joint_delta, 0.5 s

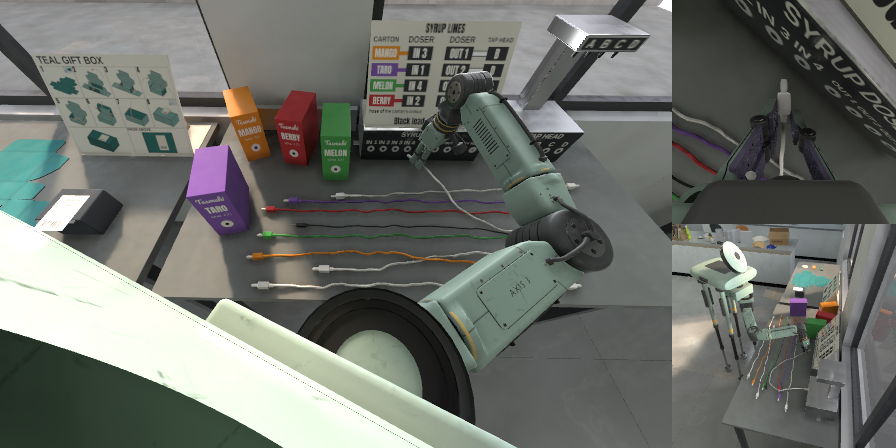R joints 43 86 -78 83 85 -88 -24, 851 13 63, 17 16 -97, 89 -46 8, 15. Torso joints 618. Base. Head 24 57. Camera 220 28 554, 50 22 -84, 41 -91 0

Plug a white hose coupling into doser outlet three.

R530532510459501479740494 T501 B500500500 E501499
